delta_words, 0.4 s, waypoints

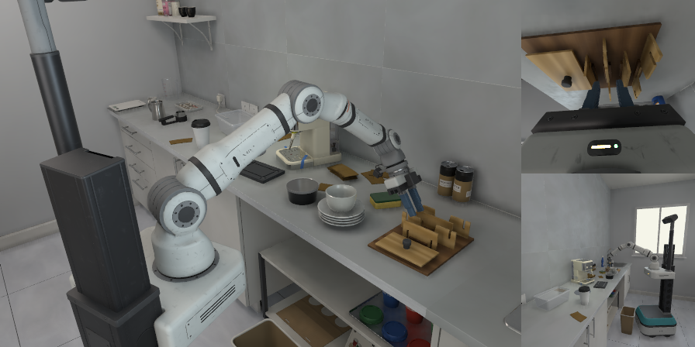R 432 672 1146, 34 85 -41, 78 -1 63, 30. Base. Camera 758, -3 41 91, 100 6 0

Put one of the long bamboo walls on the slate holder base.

R right 2 down 39 tipaway 0
